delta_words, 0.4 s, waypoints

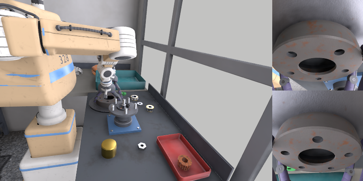R -142 393 752, -2 92 38, -100 0 -5, 126, tips 0 -77 145, 0 78 145. L -143 394 826, 2 92 -39, 100 -1 5, 126, tips 0 77 145, 0 -81 144. Base. Camera 427, 3 38 92, 100 -8 0

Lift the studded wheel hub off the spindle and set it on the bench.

R right 2 up 32 near 17 tipaway 0t500502501i500496501 L up 25 away 18 tipaway 0t500499501i500506502 B500500500
